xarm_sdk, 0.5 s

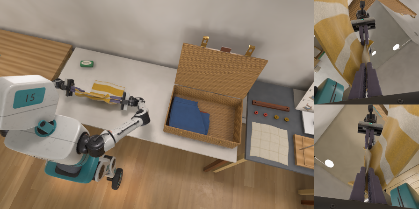R 441 -101 180, -16 96 24, -78 2 -62, 8. L 447 78 180, -23 -94 24, 78 -3 63, 4. Base. Camera -125 -568 1412, 43 7 -90, 21 -98 3
right.set_servo_cartesian([440.8, -100.9, 180.4, -68.7, 48.2, 25.9])
right.set_gripper_position(51)
left.set_servo_cartesian([447.3, 77.8, 179.7, 69.1, 48.0, -29.3])
left.set_gripper_position(29)
base.move(0.0, 0.0, 0.0)

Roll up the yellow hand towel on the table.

right.set_servo_cartesian([448.9, -101.4, 187.8, -43.7, 65.5, 47.2])
right.set_gripper_position(54)
left.set_servo_cartesian([455.2, 77.4, 187.0, 44.1, 65.5, -50.2])
left.set_gripper_position(0)
